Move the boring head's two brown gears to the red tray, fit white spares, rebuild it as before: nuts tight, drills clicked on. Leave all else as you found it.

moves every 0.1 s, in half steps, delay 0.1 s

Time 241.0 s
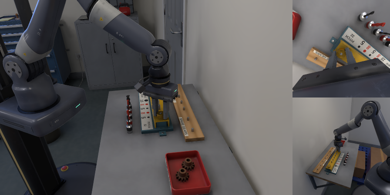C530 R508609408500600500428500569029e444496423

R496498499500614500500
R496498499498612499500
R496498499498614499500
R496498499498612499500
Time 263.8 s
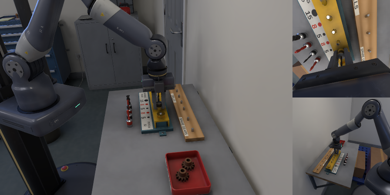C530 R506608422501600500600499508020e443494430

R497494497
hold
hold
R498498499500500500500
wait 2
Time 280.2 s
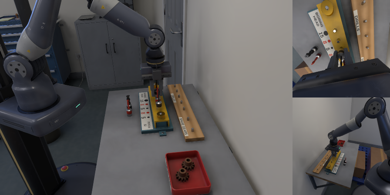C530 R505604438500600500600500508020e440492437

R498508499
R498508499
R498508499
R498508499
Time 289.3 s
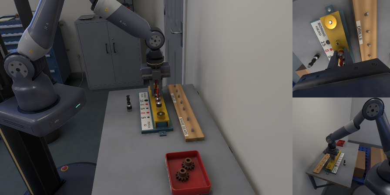C530 R504608446500600500600500508020e442493441

hold
hold
R498508499
R498514499
R498520499
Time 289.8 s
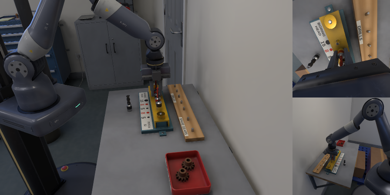C530 R505608446500600500600500508020e442493441

R496524499
R498524499
R498522499
R498510499
R499498498
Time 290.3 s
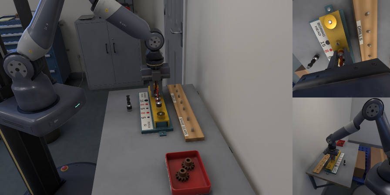C530 R505608446500600500600500508020e442493441

R499496498
hold
hold
R498496499500500500517
hold
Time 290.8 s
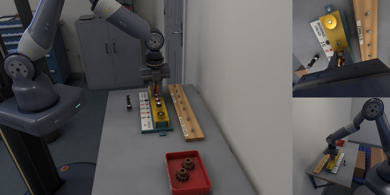C530 R505608446500600500600500508020e442493441

hold
hold
hold
hold
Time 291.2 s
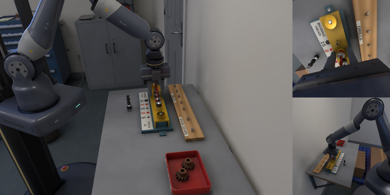C530 R505608446500600500600500508037e442493441

R499484498
R499458498
R496428499
R498404499
R488406497
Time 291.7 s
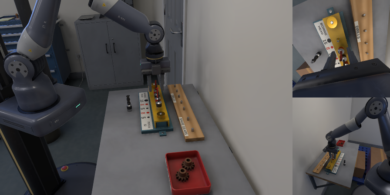C530 R504597446500600500600500508037e435488441

R469426493
R445466488
R423514484
R412546481
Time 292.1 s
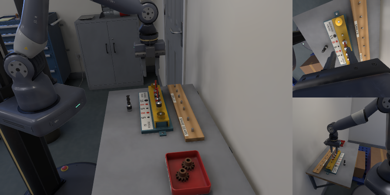C530 R496585444500600500600500508037e424481440

R410558480
R422558482
R441550487
R463536491
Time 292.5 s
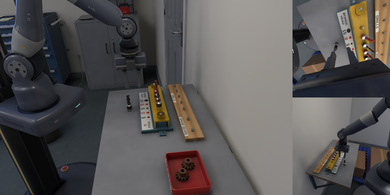C530 R479597440500600500600500508037e419479438

hold
R496502499
hold
hold
hold
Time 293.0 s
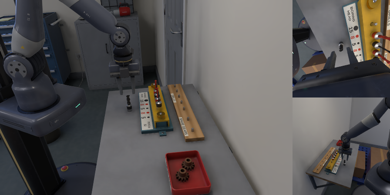C530 R476601440500600500600500508037e420479438

hold
R500500500
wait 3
R499520498
R499542498
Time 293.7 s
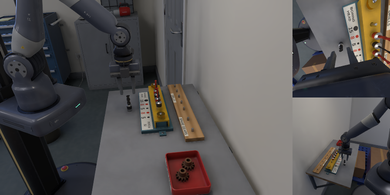C530 R476603440500600500600500508037e421480438

R498564499
R498574499
R498568499
R498548499
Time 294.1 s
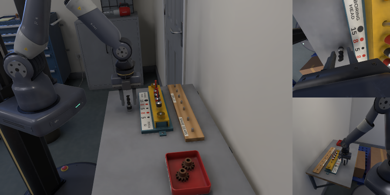C530 R476617440500600500600500508037e433486439

R498526499
R498510499
hold
hold
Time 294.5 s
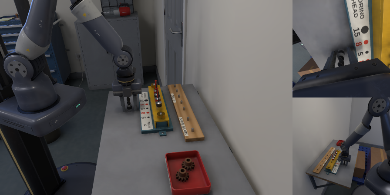C530 R476621440500600500600500508037e436488439

R499498498500500500463
hold
hold
hold
hold
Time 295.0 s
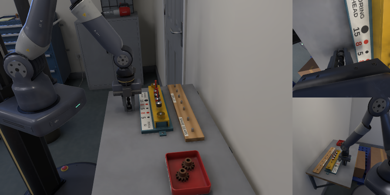C530 R476621439500600500600500508020e436488439

hold
R500494500
R500474500
R498450499
R500418500
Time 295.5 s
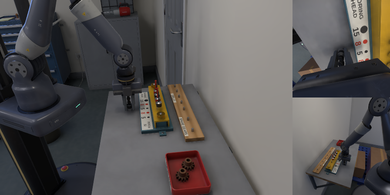C530 R476617440500600500600500508020e431485439

R507400504
R531400515
R556416529
R578442539
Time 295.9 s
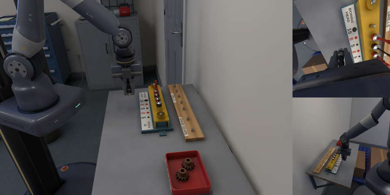C530 R481597442500600500600500508020e421480440

R589468544
R588504542
R576530538
R547550524
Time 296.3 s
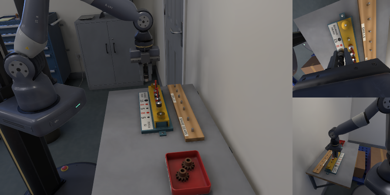C530 R499593451499600500600501508020e433487444

R520554510
R502534501
hold
hold
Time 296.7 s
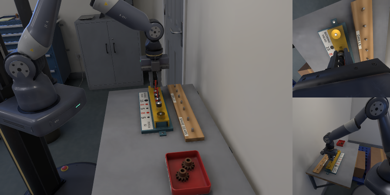C530 R504602454500600500600500508020e439491445

hold
R499498498
hold
hold
R497498497
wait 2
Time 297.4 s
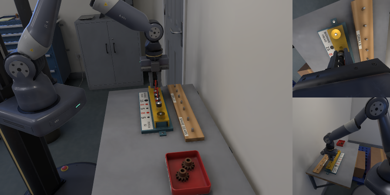C530 R504602453500600500600500508020e439491445

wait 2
R499500498
R499502498
R498506499
R496508499
R496508499
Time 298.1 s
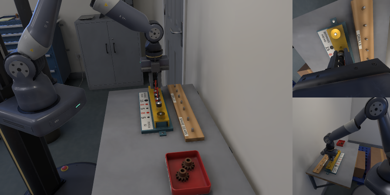C530 R504604453500600500600500508020e440491445

R499508498
R498508499
R498508499
R498508499
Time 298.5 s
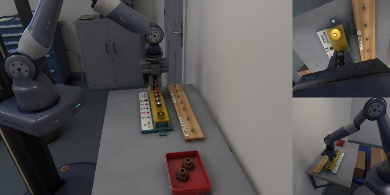C530 R504606453500600500600500508020e441492445

R499508498
R497508497
R496506499
hold
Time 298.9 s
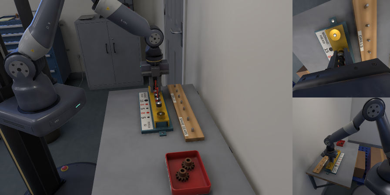C530 R504608453500600500600500508020e442493445

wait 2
R499508498
R499514498
R499520498
R498524499
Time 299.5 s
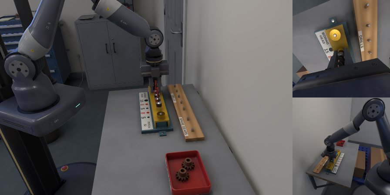C530 R504608453500600500600500508020e442493445

hold
hold
R497510497
R497498497
R497496497
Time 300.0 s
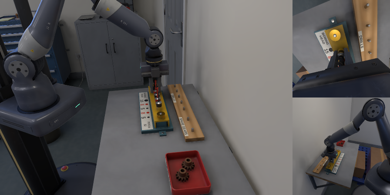C530 R504608454500600500600500508020e442493445

hold
hold
R499496498500500500517
hold
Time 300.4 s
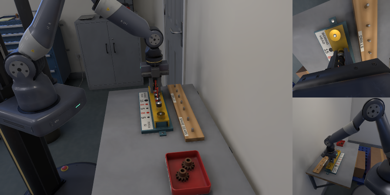C530 R504608453500600500600500508024e442493445

hold
R498498499
R498486499
R498460499
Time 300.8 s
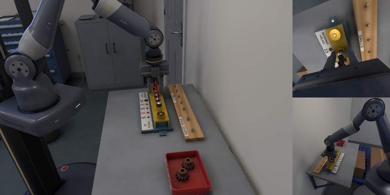C530 R504607453500600500600500508037e441492445

R496434499
R496410499
R486402498500500500540
R464406496500500500540
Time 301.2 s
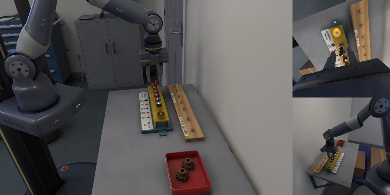C530 R503589453500600500600500508042e432486444

R437428494500500500537
R413452492
R415480492
R429496494
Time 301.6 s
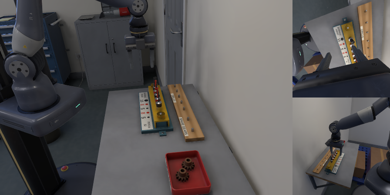C530 R487579452501600500600499508078e415477442

R455504496
R480502496
hold
hold
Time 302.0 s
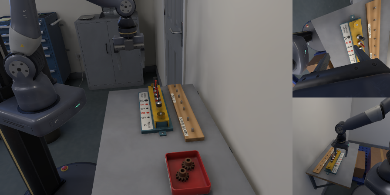C530 R481579452501600500600500508079e410476441

hold
hold
hold
hold
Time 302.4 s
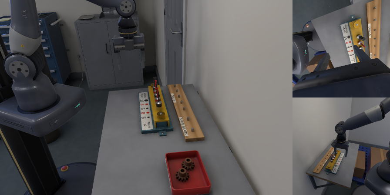C530 R481579452500600500600500508079e410476441

hold
hold
hold
hold
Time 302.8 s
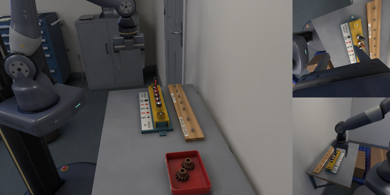C530 R481579452500600500600500508079e410476441

done
